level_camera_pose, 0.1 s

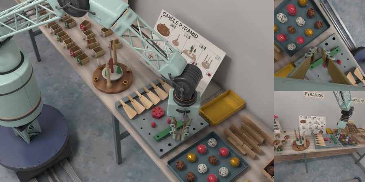R 171 1235 835, 0 100 0, -99 0 15, 23. Base. Camera 1281, -1 75 66, 100 1 0
R543809459500600500401500515023 B500500500

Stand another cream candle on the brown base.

R543809459500600500401500515000
